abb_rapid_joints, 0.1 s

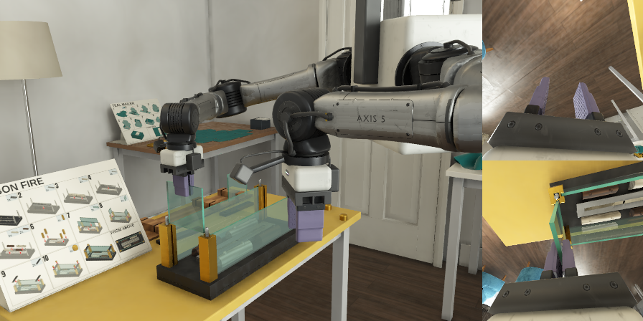R joints 77 23 -86 94 78 -89 -65, 527 -55 1054, 0 0 -100, -70 -71 0, 5. L joints 78 82 -84 135 85 -87 52, 340 361 1109, 0 0 -100, -1 -100 0, 44. Torso joints 458. Base. Camera 508 998 1369, -11 -97 -23, -99 12 -3
T_ROB_R: MoveAbsJ [77.0,23.0,-86.3,93.6,77.9,-89.2,-65.2], vmax, fine, tool0;
T_ROB_R: g_MoveTo 4.7;
T_ROB_L: MoveAbsJ [77.5,82.5,-83.6,135.4,84.6,-86.7,52.5], vmax, fine, tool0;
T_ROB_L: g_MoveTo 44.0;
Set_torso [458.0];
Set_base [0.0,0.0,0.0];

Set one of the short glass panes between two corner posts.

T_ROB_R: MoveAbsJ [76.6,22.9,-86.5,93.4,77.4,-88.9,-65.7], vmax, fine, tool0;
T_ROB_R: g_MoveTo 0.0;
Set_base [-0.2,0.0,0.0];
